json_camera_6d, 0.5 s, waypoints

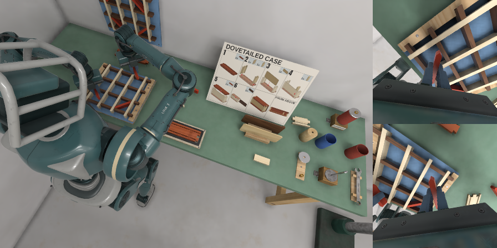R -249 -256 950, -6 41 91, 91 -36 22, 11. L -435 -158 956, -6 41 91, 91 -36 22, 11. Base. Camera 1783, 6 -41 -91
{"right": {"position": [-0.249, -0.256, 0.950], "rotation": [-0.418, -0.838, 0.351, 0.906, -0.361, 0.219], "gripper": 0.011}, "left": {"position": [-0.435, -0.158, 0.956], "rotation": [-0.416, -0.838, 0.353, 0.907, -0.358, 0.220], "gripper": 0.011}, "base": [0.000, 0.000, 0.000]}

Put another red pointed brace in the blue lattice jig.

{"right": {"position": [-0.248, -0.256, 0.950], "rotation": [-0.418, -0.838, 0.350, 0.907, -0.361, 0.219], "gripper": 0.000}, "left": {"position": [-0.434, -0.157, 0.956], "rotation": [-0.416, -0.838, 0.353, 0.907, -0.358, 0.220], "gripper": 0.000}, "base": [-0.001, 0.013, 0.004]}
